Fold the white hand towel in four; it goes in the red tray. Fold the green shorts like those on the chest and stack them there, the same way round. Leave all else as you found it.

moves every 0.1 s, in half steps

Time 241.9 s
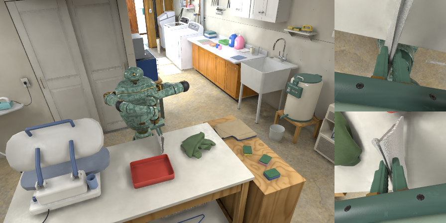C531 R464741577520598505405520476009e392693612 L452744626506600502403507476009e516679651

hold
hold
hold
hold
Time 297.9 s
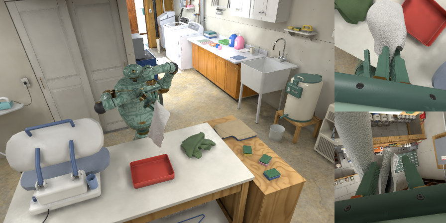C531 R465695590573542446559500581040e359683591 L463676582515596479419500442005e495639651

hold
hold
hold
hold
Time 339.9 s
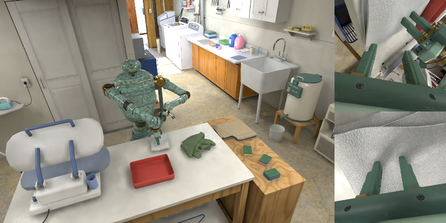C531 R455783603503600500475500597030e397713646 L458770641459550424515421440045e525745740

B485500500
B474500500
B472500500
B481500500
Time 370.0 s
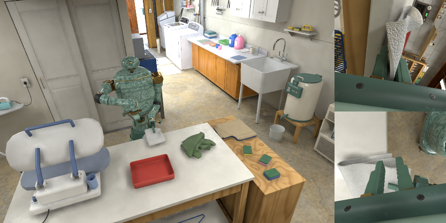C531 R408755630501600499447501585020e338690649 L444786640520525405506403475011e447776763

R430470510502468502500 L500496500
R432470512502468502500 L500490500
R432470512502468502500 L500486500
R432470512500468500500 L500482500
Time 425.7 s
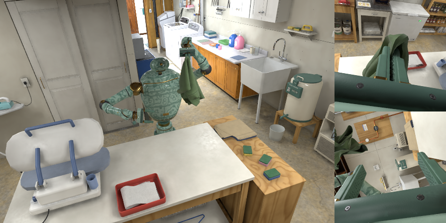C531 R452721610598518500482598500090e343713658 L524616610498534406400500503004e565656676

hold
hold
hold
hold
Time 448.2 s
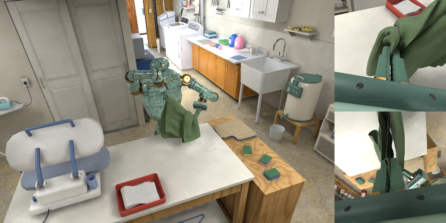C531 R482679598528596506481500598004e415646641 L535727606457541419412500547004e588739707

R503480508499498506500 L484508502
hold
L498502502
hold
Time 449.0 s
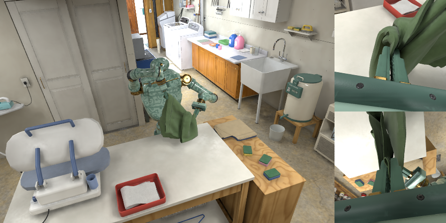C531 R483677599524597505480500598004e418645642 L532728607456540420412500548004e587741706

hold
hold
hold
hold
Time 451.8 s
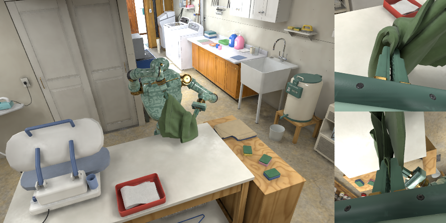C531 R483677599524597505480500598004e418645642 L532728607456540420412500548013e587741706

L502500502500500498540
L500498502500500500517
hold
hold
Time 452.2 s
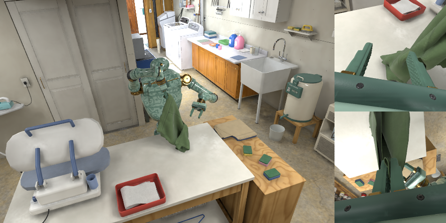C531 R482676599524597505480500598004e418645642 L533728607456541420412500548060e587740706

hold
L500498502
hold
hold
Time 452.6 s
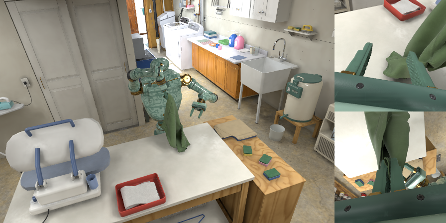C531 R482676599524597505480500598004e418645642 L533728607456541420412500548060e587740706

hold
hold
hold
L498498502
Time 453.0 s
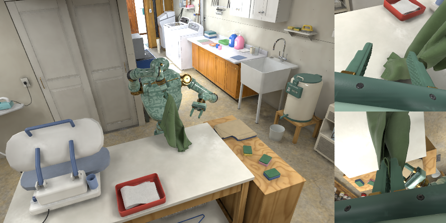C531 R482676599524597505480500598004e418645642 L533728607456541420412500548060e587740706

hold
hold
hold
hold
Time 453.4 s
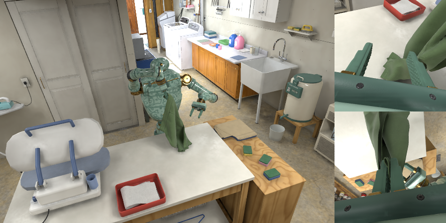C531 R482676599524597505480500598004e418645642 L532728607456541420412500548060e587740706

hold
hold
hold
hold
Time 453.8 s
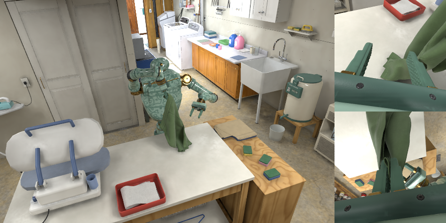C531 R482676599524597505480500598004e418645642 L532728607456541420412500548060e587740706

L507500509
L518502519498500500500
L528504528498500502500
L533504535495500503500
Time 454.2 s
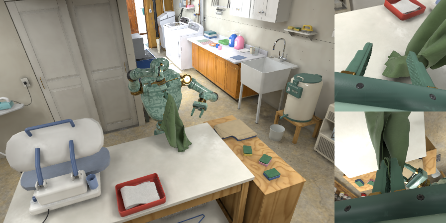C531 R482676599524597505480500598004e418645642 L536729610456540419412500548060e590739711

L537506540
L537506540496500501500
L537506538495502503500
L535506537495502503500e513480564
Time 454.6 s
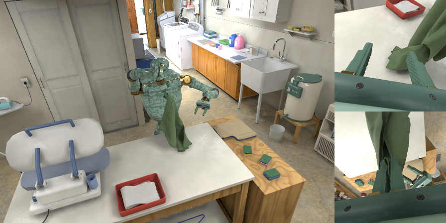C531 R482676599524597505480500598004e418645642 L543730617456537418412500548060e594735726

L530504531
L521504521498500500500
L510502512
hold
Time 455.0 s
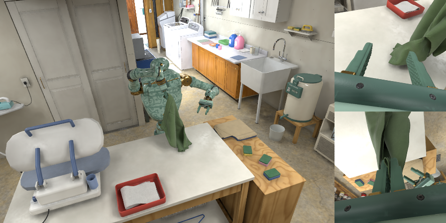C531 R482676599524597505480500598004e418645642 L549731623455535418412500548060e596732734

hold
hold
hold
hold
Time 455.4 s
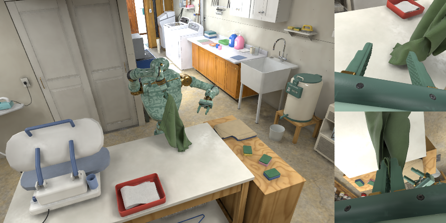C531 R482676599524597505480500598004e418645642 L549731623455535418412500548060e596732734

hold
hold
hold
hold
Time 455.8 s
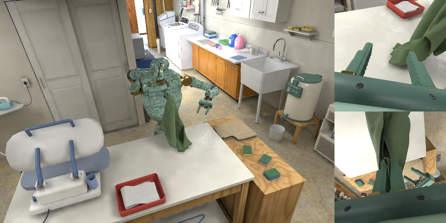C531 R482676599524597505480500598004e418645642 L549731623455535418412500548060e596732734

hold
hold
hold
hold
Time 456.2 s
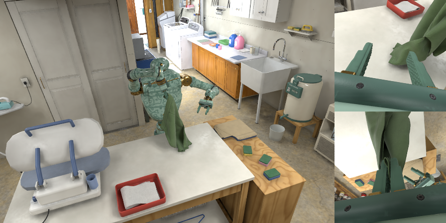C531 R482676599524597505480500598004e418645642 L549731623455535418412500548060e596732734

hold
hold
hold
hold
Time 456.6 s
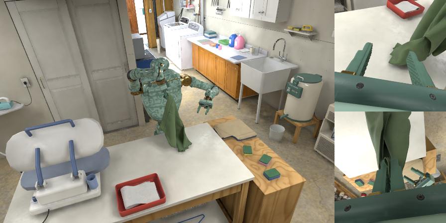C531 R482676599524597505480500598004e418645642 L549731623455535418412500548060e596732734

hold
hold
R500496502 L500498500
R499488504e498496500 L500490502e506480503
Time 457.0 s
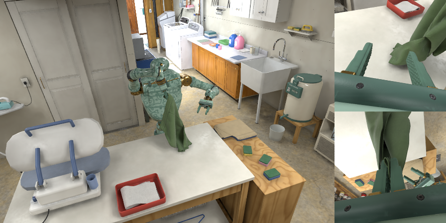C531 R482676599524597505480500598004e418645642 L549731623455535418412500548060e596732734

R499476504498500500500e498488498 L500478502e509456507
R497464504e500478498 L499466504e509442507
R497454504e506470503 L499456504e507436505
R500446502e513466506 L498448502e508434503
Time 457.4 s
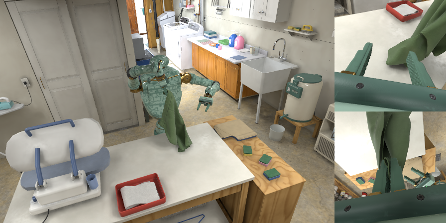C531 R482669600524597504480500598004e418641642 L549724623455535418412501548060e597721735

R500444502e515464506 L500444500e506436501
R500452502e511466506 L500452502e502446502
R500458502e509466505 L500458502e499452504
R500460500e508466503 L500460500498500500500e499456504
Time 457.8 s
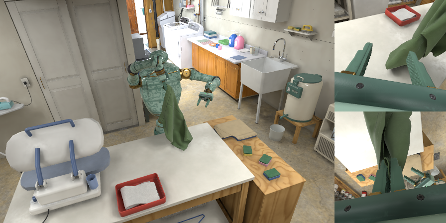C531 R482658600524597504480500598004e421633644 L549712623455534418412501548060e598709735

R500458500e508466503 L500460500e497456504
R500452502e509462505 L500454502e500452502
R500456502e507464505 L500456502e500454502
R498458502e507464505 L500460502e500456500
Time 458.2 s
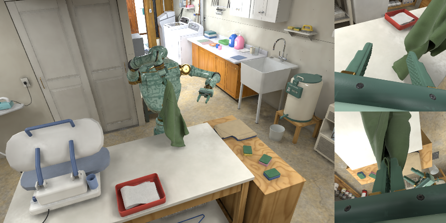C531 R482649600524597505480500598004e423625645 L549704623455534418412501548060e598699735

R498460500e509466505 L498460500e498458500
R500462500e510468503 L500460500e500460500
R500462500e508468503 L500462500e498460502
R500458502e508466503 L500462502e500458502
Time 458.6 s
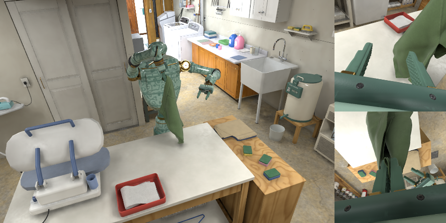C531 R482641600524597504480500598004e424618646 L549696623455534418412501548060e598690735

R500460502e508466503 L500462502e500458500
R498464500e508470501 L500464502502500500500e500458500
R500468500e502470498 L500470500e500460500
R500478500e495474495 L498482500e498468502
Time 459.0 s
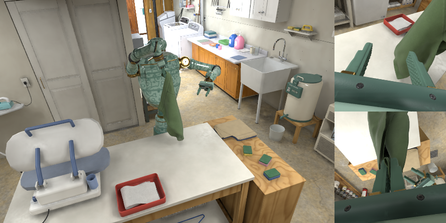C531 R483634600524597504480500598004e426612646 L549689623455535418412500548060e598681735

Re495486495 Le500482502
hold
hold
R500496502
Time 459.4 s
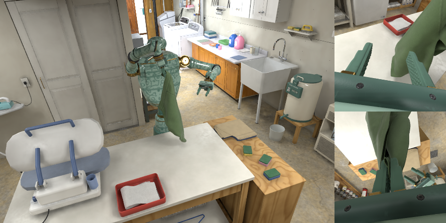C531 R482634599524597504480500598004e425610646 L549689623455535418412500548060e598679736

hold
hold
hold
hold
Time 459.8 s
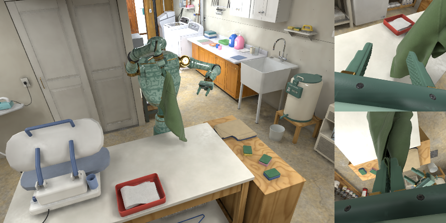C531 R482634599524597504480500598004e425610646 L549689623455535418412500548060e598679736

hold
hold
L500498502
hold
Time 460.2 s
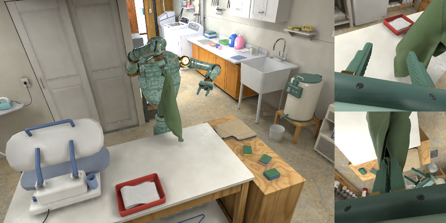C531 R482634599524597504480500598004e425610646 L549688623455535418412500548060e598679736

hold
hold
hold
hold
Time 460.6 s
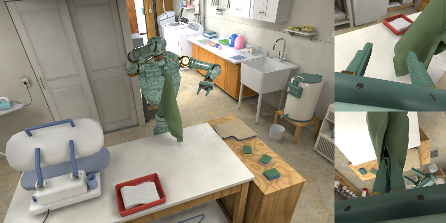C531 R482634599524597504480500598004e425610646 L549688623455535418412500548060e598679736

hold
hold
hold
hold
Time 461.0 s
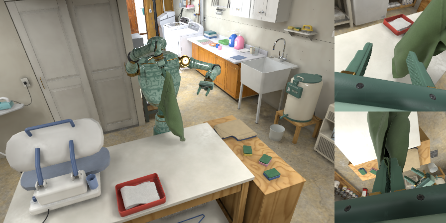C531 R482634599524597504480500598004e425610646 L549688623455535418412500548060e598679736

hold
hold
hold
hold
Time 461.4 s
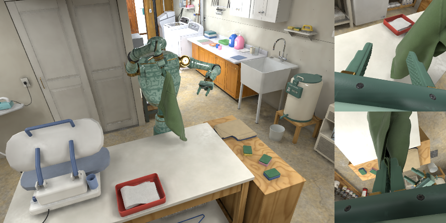C531 R482634599524597504480500598004e425610646 L549688623455535418412500548060e598679736

hold
hold
hold
hold
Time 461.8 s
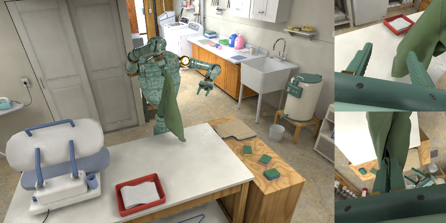C531 R482634599524597504480500598004e425610646 L549688623455535418412500548060e598679736

hold
hold
hold
hold
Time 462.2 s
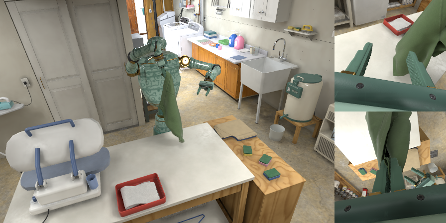C531 R482634599524597504480500598004e425610646 L549688623455535418412500548060e598679736

hold
hold
hold
hold
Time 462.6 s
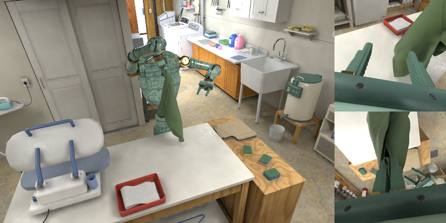C531 R482634599524597504480500598004e425610646 L549688623455535418412500548060e598679736

hold
hold
hold
hold
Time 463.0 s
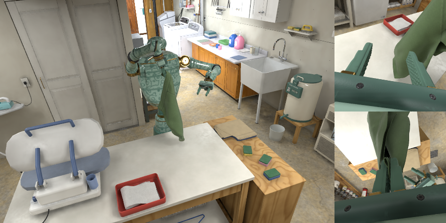C531 R482634599524597504480500598004e425610646 L549688623455535418412500548060e598679736

hold
hold
hold
hold
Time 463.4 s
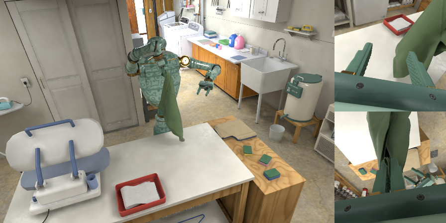C531 R482634599524597504480500598004e425610646 L549688623455535418412500548060e598679736

hold
hold
hold
hold
